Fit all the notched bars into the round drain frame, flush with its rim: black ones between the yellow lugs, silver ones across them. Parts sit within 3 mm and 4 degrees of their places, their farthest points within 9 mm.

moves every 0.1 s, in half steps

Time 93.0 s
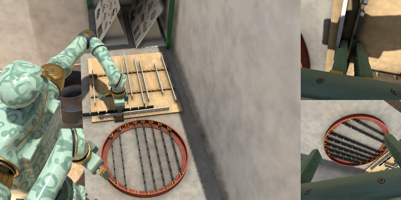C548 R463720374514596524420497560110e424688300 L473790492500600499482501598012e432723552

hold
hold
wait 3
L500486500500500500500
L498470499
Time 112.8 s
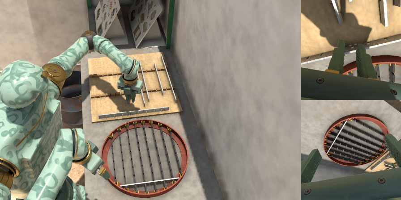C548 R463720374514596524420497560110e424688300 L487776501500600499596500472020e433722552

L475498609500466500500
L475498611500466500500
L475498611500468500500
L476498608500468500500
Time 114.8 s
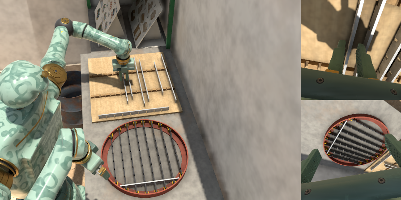C548 R463720374514596524420497560110e424688300 L477785545500600499599500517020e407709556

L498524499
L498518499
L500510500
hold
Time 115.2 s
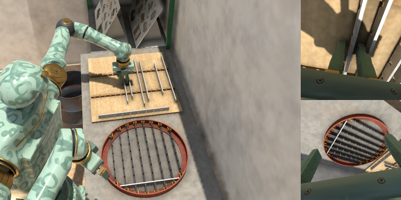C548 R463720374514596524420497560110e424688300 L477790545500600499599500517020e408710556

L500500500
L498500499501500498480
hold
L500498500
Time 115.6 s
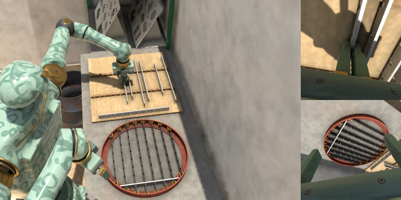C548 R463720374514596524420497560110e424688300 L477790545501600499599499517004e407710556

hold
hold
hold
L500484500
L498470499
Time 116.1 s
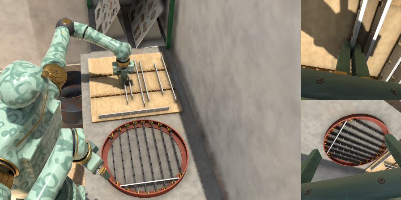C548 R463720374514596524420497560110e424688300 L477788545501600499599499517005e407710556

L498452499
L499442497e485496500
L501438487500502500500
L506444472499506502500
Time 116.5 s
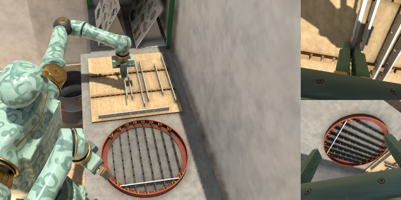C548 R463720374514596524420497560110e424688300 L477777543501600499599499516005e405708556

L513462442499518502500
L519480414500530500500
L522492396500536500500
L524496388500536500500
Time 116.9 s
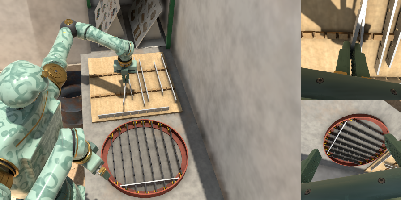C548 R463720374514596524420497560110e424688300 L481773525500600499600500495005e412711556

L524498386500536500500
L524498388500538500500
L524500386498538499500
L524500386498536499500e598554463
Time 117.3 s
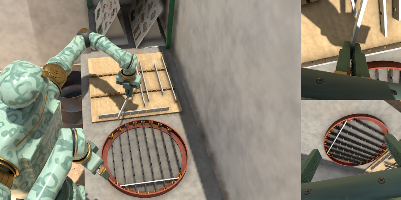C548 R463720374514596524420497560110e424688300 L486773501500600499595499468005e430721553

L525498384498536499500e600546453
L524496386500536500500e600538444
L524498386500538500500
L524498386499536502500
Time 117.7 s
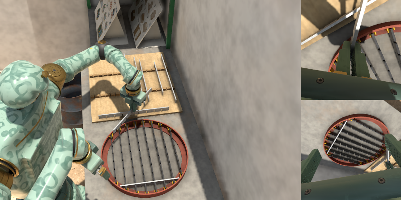C548 R463720374514596524420497560110e424688300 L492773477500600500583500444005e452730541

L524498386498536499500
L524498388498536499500
L524498386498536499500
L524498386498536499500
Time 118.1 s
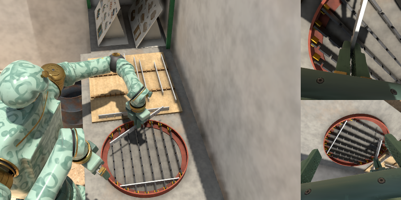C548 R463720374514596524420497560110e424688300 L497773453499600499565500424005e469734523

L524498388498536499500
L524498386500536500500
L524498386498536499500e537516387
L524498386498536499500e527518385
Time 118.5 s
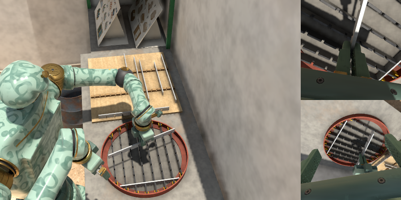C548 R463720374514596524420497560110e424688300 L502773429499600500542500409005e480736500

L523498390498536499500
L524498392498536499500
L520508410498530499500
L516522435498522499500
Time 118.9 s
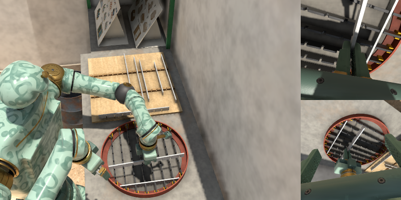C548 R463720374514596524420497560110e424688300 L506774410498600500522500402005e482738477

L510534463498512499500
L505540485
L502538496
L501532503
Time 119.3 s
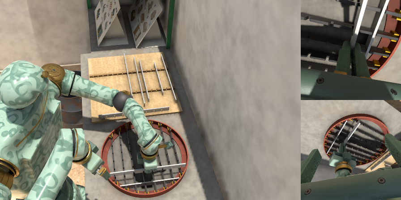C548 R463720374514596524420497560110e424688300 L508782405499600499516499401005e480744471

L501516503
L499504502
hold
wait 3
L499502502501500498500
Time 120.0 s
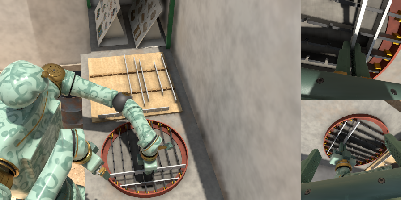C548 R463720374514596524420497560110e424688300 L508784405499600499516499401005e480746471

L501506503e495514498
L499512502e492516499
L499514502
L499514502
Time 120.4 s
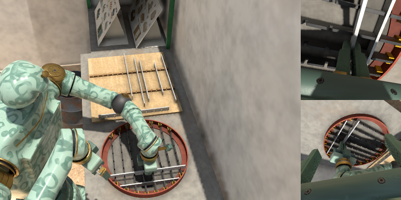C548 R463720374514596524420497560110e424688300 L508786405500600499516499401005e478749470

L498514499
L500516500
L500516500
L500516500
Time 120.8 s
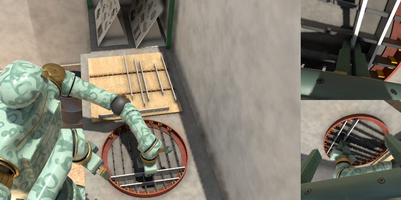C548 R463720374514596524420497560110e424688300 L508790405499600499517499401005e477751470

L499516502
L497508501
hold
hold
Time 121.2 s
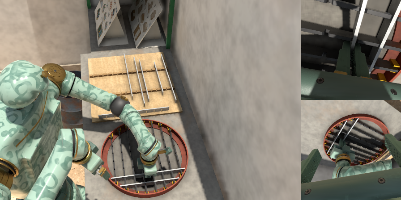C548 R463720374514596524420497560110e424688300 L508792405499600499517499401005e477753470

L499502502500500500515
hold
hold
hold
L498492499
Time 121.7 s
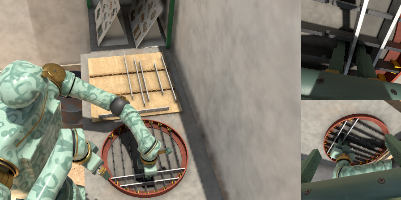C548 R463720374514596524420497560110e424688300 L508792405499600499517499401020e477753470

L498482499
L499464502
L498444504
L495434515
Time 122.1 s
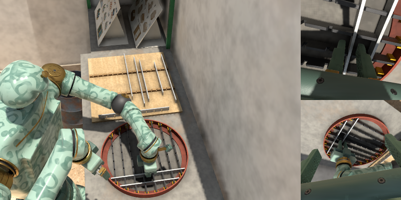C548 R463720374514596524420497560110e424688300 L508785405500600499516499401020e479748471

L493438534
L488454561
L483474587e503488587
L479488602e494500602
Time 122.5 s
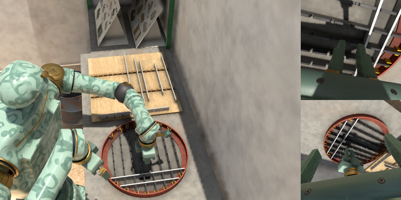C548 R463720374514596524420497560110e424688300 L506776414500600499516499401020e481742484

L479496607e484502605
L478500608e478500604
L479500607e470500601
L479502607501498503500e463500597
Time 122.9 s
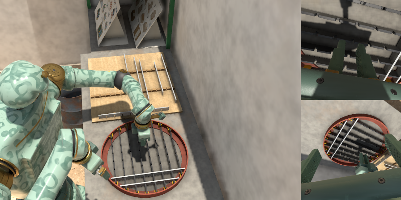C548 R463720374514596524420497560110e424688300 L501775439500600499516499401020e476742505

L478500608e454498598
L478500608
L478500608
L478500608
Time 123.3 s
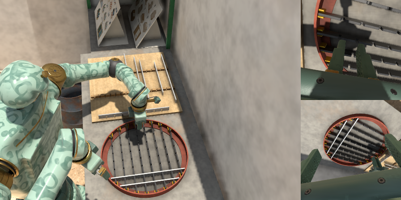C548 R463720374514596524420497560110e424688300 L497775461500600498518498402020e465741525

L478500608
L480500605
L481500597e430486563
L485506579e439492547
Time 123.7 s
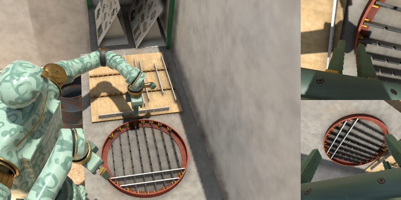C548 R463720374514596524420497560110e424688300 L493776483500600498518498402020e450739540

L490520552
L494528528
L498528510
L499520502
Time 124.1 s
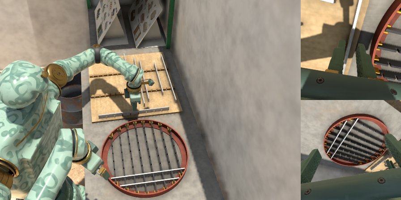C548 R463720374514596524420497560110e424688300 L492781490499600498518498402020e444739544

L500510500
hold
hold
L498504499500498500500
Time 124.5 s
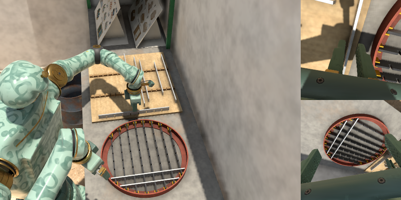C548 R463720374514596524420497560110e424688300 L492782490499600498518498402020e443740544

L496512498
L496518498
L498522499
L498526499
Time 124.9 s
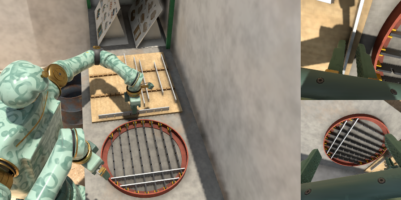C548 R463720374514596524420497560110e424688300 L491786490499600498519498402020e443741544

L499526502
L500520500
L498514499
L498508499
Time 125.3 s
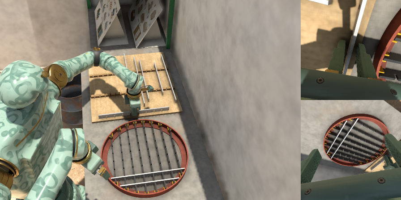C548 R463720374514596524420497560110e424688300 L491790490499600498519498402020e442743544

hold
hold
L500498500503500499480
hold
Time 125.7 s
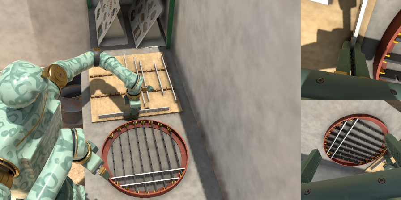C548 R463720374514596524420497560110e424688300 L491791490499600499519499402004e442743544

L500500500500500500500
hold
hold
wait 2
L500486500
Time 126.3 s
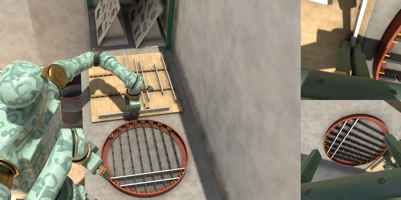C548 R463720374514596524420497560110e424688300 L491791490500600499519499402005e442744544

L500472500
L498454499
L498442499
L500438491
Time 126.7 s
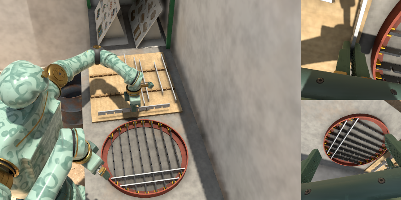C548 R463720374514596524420497560110e424688300 L491783490499600499519499402005e443740544

L503444479500498500500
L508458453
L515472428
L518486405500502500500
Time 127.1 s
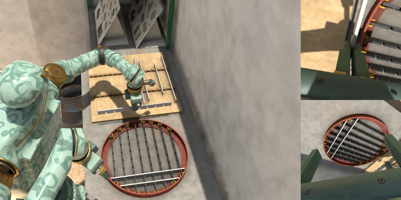C548 R463720374514596524420497560110e424688300 L493774481499600499520499402005e452738539

L521494393
L521496389498502499500
L521496389
L520498391e557512407
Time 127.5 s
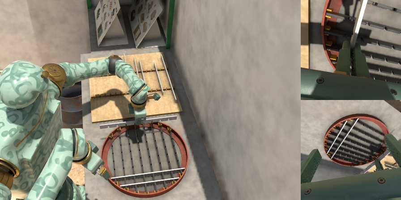C548 R463720374514596524420497560110e424688300 L498773458499600500518500402005e468739522

L521498389499502497500
L520500386
L522498387498502499500
L520498391
